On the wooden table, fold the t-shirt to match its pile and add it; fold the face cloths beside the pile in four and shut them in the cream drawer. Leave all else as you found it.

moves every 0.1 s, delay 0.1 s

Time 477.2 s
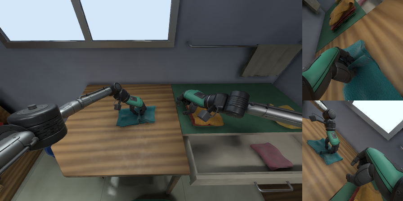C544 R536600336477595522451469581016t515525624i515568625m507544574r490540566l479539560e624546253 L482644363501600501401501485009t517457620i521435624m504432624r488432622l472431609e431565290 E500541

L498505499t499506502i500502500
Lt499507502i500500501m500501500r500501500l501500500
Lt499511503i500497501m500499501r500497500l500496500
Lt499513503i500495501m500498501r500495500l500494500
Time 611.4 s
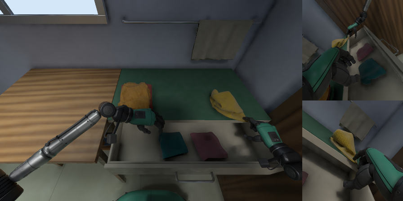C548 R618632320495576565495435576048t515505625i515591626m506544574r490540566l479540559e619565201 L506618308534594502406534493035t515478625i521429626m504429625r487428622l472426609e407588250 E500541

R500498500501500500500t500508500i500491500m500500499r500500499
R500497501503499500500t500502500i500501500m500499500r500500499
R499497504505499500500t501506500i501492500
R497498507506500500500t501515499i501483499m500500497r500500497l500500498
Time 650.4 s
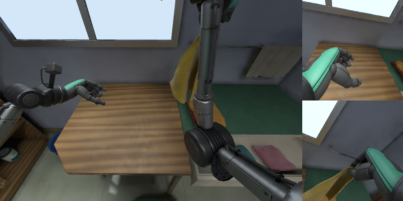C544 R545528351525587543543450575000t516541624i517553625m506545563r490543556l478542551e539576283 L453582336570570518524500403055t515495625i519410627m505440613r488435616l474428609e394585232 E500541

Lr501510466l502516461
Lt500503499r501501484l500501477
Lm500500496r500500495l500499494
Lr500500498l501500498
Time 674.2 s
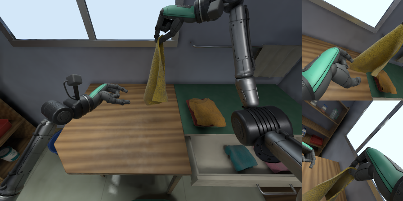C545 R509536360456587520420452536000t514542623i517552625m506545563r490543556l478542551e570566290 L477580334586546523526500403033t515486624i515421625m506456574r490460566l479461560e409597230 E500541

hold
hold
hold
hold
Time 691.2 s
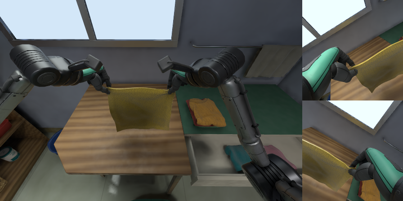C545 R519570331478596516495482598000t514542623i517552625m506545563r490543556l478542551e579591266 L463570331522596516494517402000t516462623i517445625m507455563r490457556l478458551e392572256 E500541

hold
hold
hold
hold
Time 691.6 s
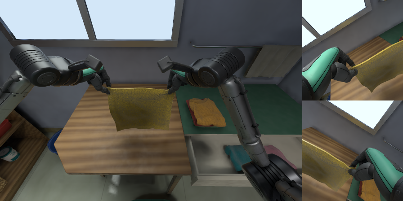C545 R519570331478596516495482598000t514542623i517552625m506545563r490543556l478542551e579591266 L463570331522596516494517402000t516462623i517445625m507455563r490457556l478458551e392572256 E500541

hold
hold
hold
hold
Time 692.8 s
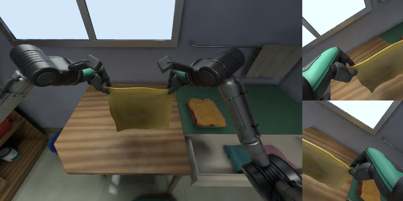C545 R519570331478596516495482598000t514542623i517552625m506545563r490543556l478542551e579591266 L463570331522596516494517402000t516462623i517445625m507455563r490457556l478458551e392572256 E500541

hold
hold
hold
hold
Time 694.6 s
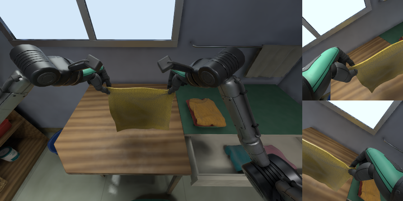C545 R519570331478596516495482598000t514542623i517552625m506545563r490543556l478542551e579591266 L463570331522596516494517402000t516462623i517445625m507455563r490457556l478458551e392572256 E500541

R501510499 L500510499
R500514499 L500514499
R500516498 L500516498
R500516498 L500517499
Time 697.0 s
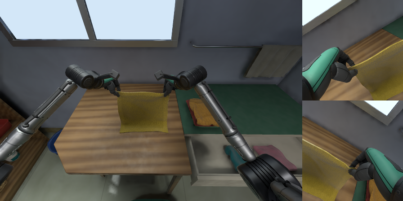C545 R519597356479597509495490599000t514542623i517552625m506545563r490543556l478542551e577592267 L462597357522597509494511401000t516462623i517445625m507455563r490457556l478458551e402579262 E500541

R498513512498501500500 L499513512498500500500
R498513511 L498513511
R499513510499500500500 L498513510499500500500
R499513510 L499513509
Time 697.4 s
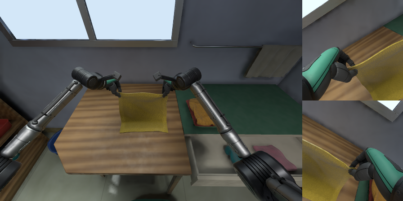C545 R519602361479598507495492600000t514542623i517552625m506545563r490543556l478542551e574591268 L462602361522597507494509401000t516462623i517445625m507455563r490457556l478458551e405580264 E500541

R499513510499500500500 L499513509
R499513509 L499514509499500500500
R499514508 L499514509
R500515508499500500500 L499514509499500500500
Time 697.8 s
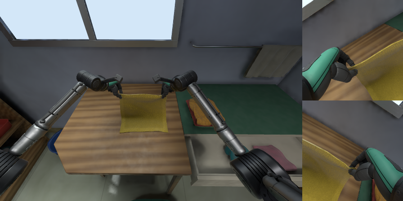C545 R518608365479598505495494600000t514542623i517552625m506545563r490543556l478542551e572590270 L461608365522597506494507400000t516462623i517445625m507455563r490457556l478458551e408581266 E500541

R500515508 L499514507
R499512506 L499512506
R499508504500501500500 L499509504
R500504502
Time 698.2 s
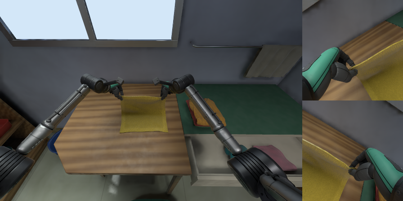C545 R518615368479598504495495600000t514542623i517552625m506545563r490543556l478542551e571590270 L461615369522598504494506400000t516462623i517445625m507455563r490457556l478458551e410582267 E500541

L500501500
hold
hold
L500499500499500500500
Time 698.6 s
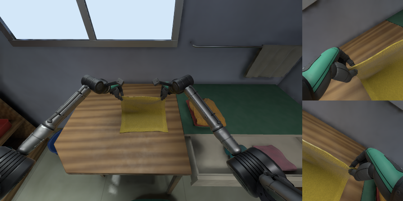C545 R518615369479598504495495600000t514542623i517552625m506545563r490543556l478542551e570590271 L461615369522598505494506400000t516462623i517445625m507455563r490457556l478458551e411582267 E500541

hold
hold
hold
hold
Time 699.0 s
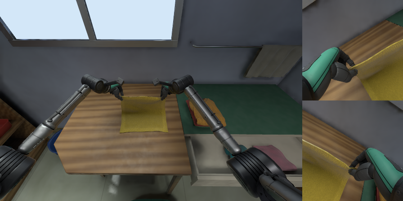C545 R518615369479598504495495600000t514542623i517552625m506545563r490543556l478542551e570590270 L461615369522598504494505400000t516462623i517445625m507455563r490457556l478458551e411582267 E500541

hold
hold
hold
hold
hold
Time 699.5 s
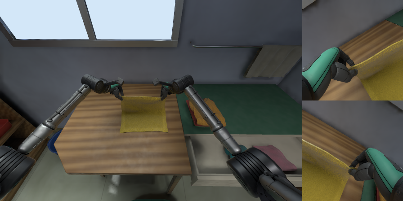C545 R518615369479598504495495600000t514542623i517552625m506545563r490543556l478542551e570590270 L461615369522598504494505400000t516462623i517445625m507455563r490457556l478458551e411582267 E500541

hold
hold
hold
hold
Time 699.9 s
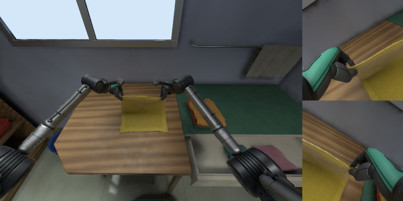C545 R518615369479598504495495600000t514542623i517552625m506545563r490543556l478542551e570590270 L461615369522598504494505400000t516462623i517445625m507455563r490457556l478458551e411582267 E500541

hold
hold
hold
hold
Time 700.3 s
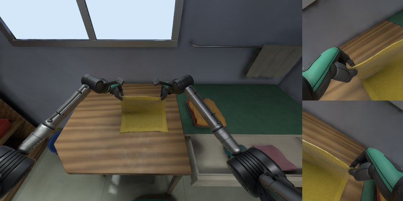C545 R518615369479598504495495600000t514542623i517552625m506545563r490543556l478542551e570590270 L461615369522598504494505400000t516462623i517446625m507455563r490457556l478458551e411582267 E500541

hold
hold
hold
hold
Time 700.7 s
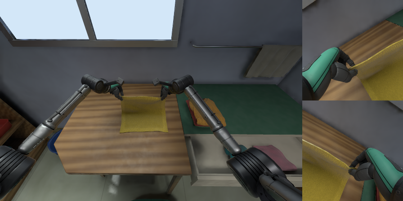C545 R518615369479598504495495600000t514542623i517552625m506545563r490543556l478542551e570590270 L461615369522598504494505400000t516462623i517446625m507455563r490457556l478458551e411582267 E500541

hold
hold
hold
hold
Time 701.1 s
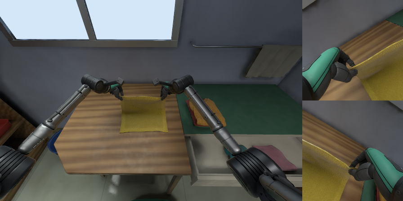C545 R518615369479598504495495600000t514542623i517552625m506545563r490543556l478542551e570590270 L461615369522598504494505400000t516462623i517445625m507455563r490457556l478458551e411582267 E500541

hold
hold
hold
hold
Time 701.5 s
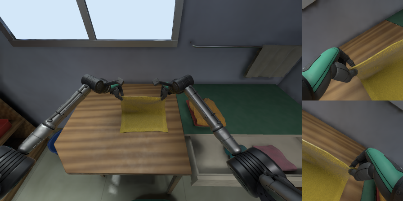C545 R518615369479598504495495600000t514542623i517552625m506545563r490543556l478542551e570590270 L461615369522598504494505400000t516462623i517445625m507455563r490457556l478458551e411582267 E500541

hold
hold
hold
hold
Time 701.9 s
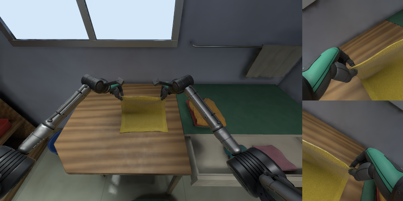C545 R518615369479598504495495600000t514542623i517552625m506545563r490543556l478542551e570590270 L461615369522598504494505400000t516462623i517445625m507455563r490457556l478458551e411582267 E500541

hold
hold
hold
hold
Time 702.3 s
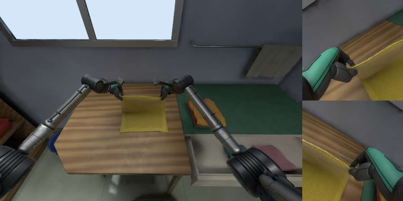C545 R518615369479598504495495600000t514542623i517552625m506545563r490543556l478542551e570590270 L461615369522598504494505400000t516462623i517445625m507455563r490457556l478458551e411582267 E500541

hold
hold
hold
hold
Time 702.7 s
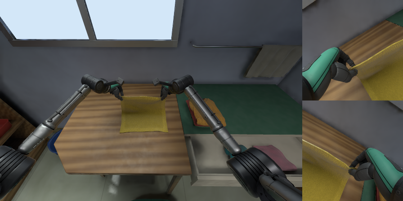C545 R518615369479598504495495600000t514542623i517552625m506545563r490543556l478542551e570590270 L461615369522598504494505400000t516462623i517445625m507455563r490457556l478458551e411582267 E500541

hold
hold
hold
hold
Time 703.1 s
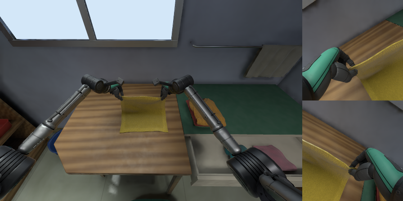C545 R518615369479598504495495600000t514542623i517552625m506545563r490543556l478542551e570590270 L461615369522598504494505400000t516462623i517446625m507455563r490457556l478458551e411582267 E500541

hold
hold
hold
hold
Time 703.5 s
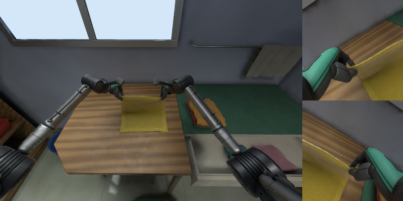C545 R518615369479598504495495600000t514542623i517552625m506545563r490543556l478542551e570590270 L461615369522598504494505400000t516462623i517446625m507455563r490457556l478458551e411582267 E500541

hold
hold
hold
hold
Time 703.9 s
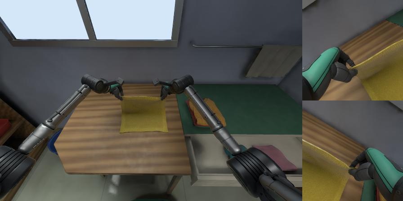C545 R518615369479598504495495600000t514542623i517552625m506545563r490543556l478542551e570590270 L461615369522598504494505400000t516462623i517446625m507455563r490457556l478458551e411582267 E500541

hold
R500501495502500500500 L500501495502500500500
R501502489504500500500 L501502489505499500500
R502503484506500500500 L502503484507500500500
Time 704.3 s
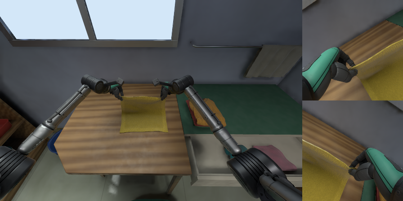C545 R518616368479598505495493600000t514542623i517552625m506545563r490543556l478542551e571591269 L461615368522598505494506400000t516462623i517446625m507455563r490457556l478458551e410582266 E500541

R502504481508500500500 L502504482508500500500
R502506481509500500500 L502506481508500500500
R501507482509500500500 L502507482508500500500
R502508483508500501500 L502508483508500500500e490504477
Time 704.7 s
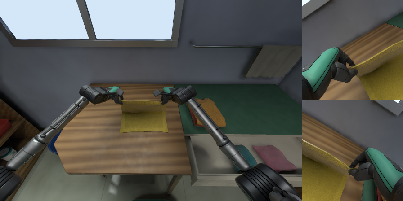C545 R519617362479597515495484599000t514542623i517552625m506545563r490543556l478542551e575596260 L462617363521597515495516401000t516462623i517445625m507455563r490457556l478458551e406586257 E500541

R502509483508500501500 L502509484509500499500
R502510484509500501500 L502510484509500499500
R502512484509500500500 L502512484508500500500i506533481
R502513485509500500500 L502513484508500500500
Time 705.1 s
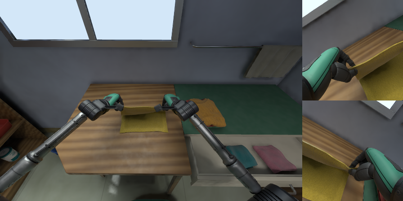C544 R519621355478593529495470595000t514542623i517552625m506545563r490543556l478542551e579600248 L463621355522593529495530405000t516462623i517445625m507455563r490457556l478458551e403589247 E500541

R502514486508500501500 L502514485508500499500
R501514487508500501500 L501514486508500499500t504467483
R501514487508500500500 L501514487508500500500
R501514488507500500500 L500515488507500500500
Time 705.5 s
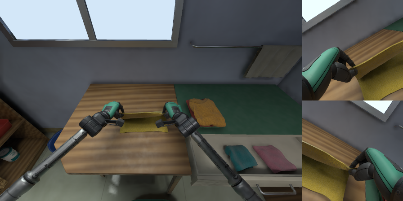C544 R520627349477589540495458591000t514542623i517552625m506545563r490543556l478542551e580603237 L463627349523589540496542409000t516462623i517445625m507455563r490457556l478458551e404593236 E500541

R501514489506501501500 L500515488506500500500
R501515490506501501500 L501516489506500500500
R500516491506500500500 L500516490506500499500
R500517492506500500500 L500516490506500499500t504467483
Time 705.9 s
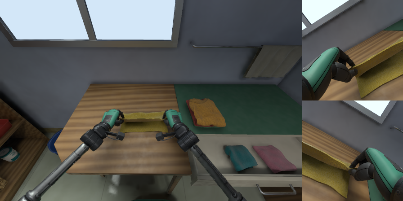C544 R520633344477584549496449586000t514542623i517552625m506545563r490543556l478542551e577605227 L463633344523585548496550414000t516461623i517445625m507455563r490457556l478458551e409597227 E500541

R500516492505500500500 L500516490505500500500
R501513494504500500500 L501514492504500500500
R501510496503500500500 L500510495503500500500
R500505498502501500500 L500505498502500500500
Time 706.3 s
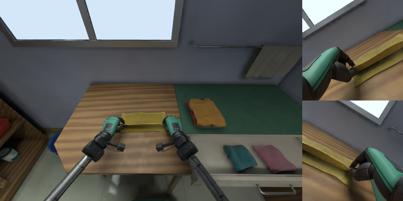C544 R520640341477581554495443582000t514542623i517552625m506545563r490543556l478542551e571606220 L464640341524581554496557418000t516461623i517445625m507455563r490457556l478458551e417601218 E500541

hold
R500500500501500500500
hold
hold
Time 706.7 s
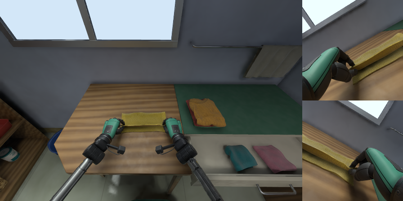C544 R520641341477579556496441581000t514542623i517552625m506545563r490543556l478542551e568606218 L464641340524580556496558419000t516461623i517445625m507455563r490457556l478458551e419602217 E500541

hold
Li507534480
R500499501
R500498501
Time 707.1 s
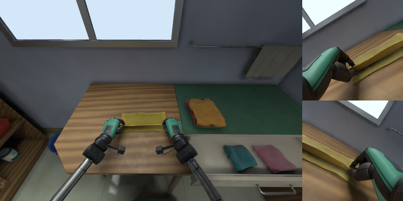C544 R520641341477579556496441581000t514542623i517552625m506545563r490543556l478542551e568606218 L464641340524580556496558419000t516461623i517445625m507455563r490457556l478458551e419602217 E500541

R500499500
hold
hold
hold
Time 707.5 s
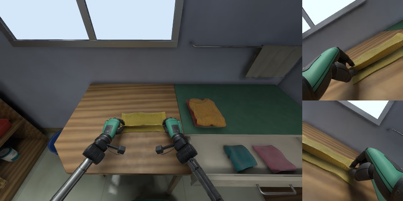C544 R520641341477579556495441581000t514542623i517552625m506545563r490543556l478542551e568606218 L464641340524580556496558419000t515461623i516445625m507455563r490457556l478458551e419602217 E500541

hold
hold
hold
hold
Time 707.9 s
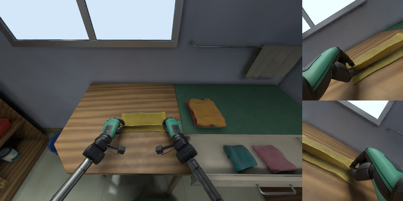C544 R520641341477579556496441581000t514542623i517552625m506545563r490543556l478542551e568606218 L464641340524580556496558419000t515461623i516445625m507455563r490457556l478458551e419602217 E500541

hold
hold
hold
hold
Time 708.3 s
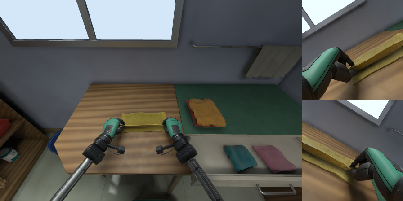C544 R520641341477579556496441581000t514542623i517552625m506545563r490543556l478542551e568606218 L464641340524580556496558419000t515461623i516445625m507455563r490457556l478458551e419602217 E500541

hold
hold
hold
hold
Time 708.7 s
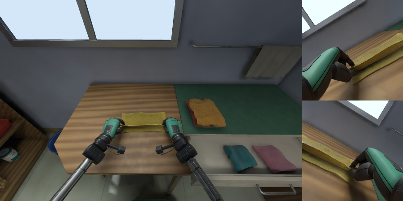C544 R520641341477579556496441581000t514542623i517552625m506545563r490543556l478542551e568606218 L464641340524580556496558419000t515461623i516445625m507455563r490457556l478458551e419602217 E500541

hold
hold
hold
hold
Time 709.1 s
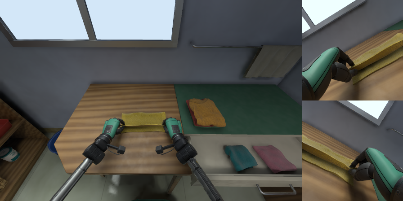C544 R520641341477579556496441581000t514542623i517552625m506545563r490543556l478542551e568606218 L464641340524580556496558419000t515461623i516445625m507455563r490457556l478458551e419602217 E500541

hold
Rt505530484i506470482r500500501 Lt504469485i507532482
Rt503517492i503483491m500498503r500499502l501498502 Lt502481493i504520491m500499503r500501502l501502502
Rt502500499i500500499m500499508r500498505l500499504 Lt500497499i500503498m500503506r500502506l501503504
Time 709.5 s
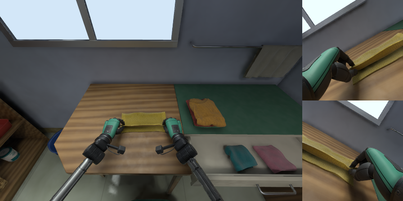C544 R520641341477579556496441581000t514542623i517552625m506545563r490543556l478542551e568606218 L464641340524580556496558419000t515461623i516445625m507455563r490457556l478458551e419602217 E500541

Rt501493501i499508501m500499509r500498508l501498508 Lt500504501i500496500m500501510r500502509l501502507
Rt501492501i498508501 Lt500505501
Rt502493501i498507500m500499503 Lt500506501i500496500r500501505l500500504
Rt501497500i499502500m500500502r500500502 Lt500503500i500498500m500500502r500500502
